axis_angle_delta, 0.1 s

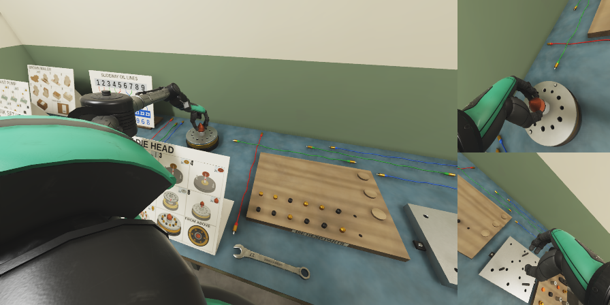R 602 -300 307, 1 0 -100, 87 50 1, 31, tips 15 23 124, 24 70 125, 6 70 125, -10 40 66, -21 39 60. L 490 656 101, 0 1 -100, -99 14 0, 26, tips 15 -27 124, 24 -67 126, 6 -67 125, -10 -43 56, -22 -42 51. Base. Head 43 40. Camera 72 60 558, 54 52 -66, 69 -73 -2

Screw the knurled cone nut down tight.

right position: -0.1 -0.1 0.0; rotation: 0.97 -0.23 0.09 0.1; gripper: 3.1; thumb: 0.0 0.0 -0.1; ring: 0.0 0.0 0.0; little: 0.0 0.0 0.0
left position: 0.0 -0.2 0.2; rotation: 0.37 0.91 -0.20 0.1; gripper: 1.2; thumb: 0.1 -0.7 -0.2; index: -0.1 0.3 -0.1; middle: 0.0 0.3 -0.1; ring: 0.0 0.0 0.0; little: 0.0 0.0 0.0
base: 0.0 0.0 0.0
